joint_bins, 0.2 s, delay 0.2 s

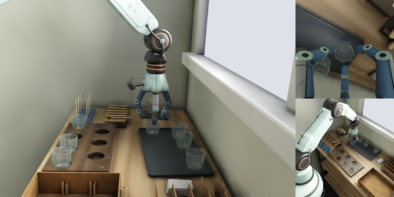R joints -11 47 81 -2 45 -77, 559 119 67, 0 0 -100, 0 100 0, 60, tips 0 -38 147, 33 19 146, -33 19 146. Torso joints 282. Base. Camera 475 -847 390, 6 96 -26, 100 -6 4

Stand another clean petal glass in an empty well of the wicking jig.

128 129 127 128 128 128 109 128 128 128 128 128 128 128 128 128 128 128 128 128
